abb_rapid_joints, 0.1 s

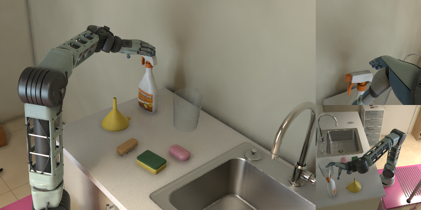R joints 30 0 66 97 -70 57 120, 819 157 273, 66 12 -75, 58 -72 39, 81, tips 12 -16 100, 18 95 101, 4 94 103, -10 95 100, -24 92 83. Camera -154 -1073 989, 56 64 -52, 77 -64 4
MoveAbsJ [29.7,-0.1,66.2,97.4,-69.6,57.2,120.3], vmax, fine, tool0;
g_MoveTo 80.6;
Set_thumb [12.2,-16.4,100.4];
Set_index [17.5,94.9,101.4];
Set_middle [3.6,94.1,103.1];
Set_ring [-10.3,95.0,99.9];
Set_little [-23.9,92.2,82.8];

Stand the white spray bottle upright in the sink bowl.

MoveAbsJ [30.8,-2.0,63.5,94.9,-59.7,51.4,104.4], vmax, fine, tool0;
Set_thumb [12.3,-7.5,104.3];
Set_index [17.5,81.9,105.7];
Set_middle [3.6,81.8,105.3];
Set_ring [-10.3,81.6,102.2];
Set_little [-23.3,82.2,89.1];
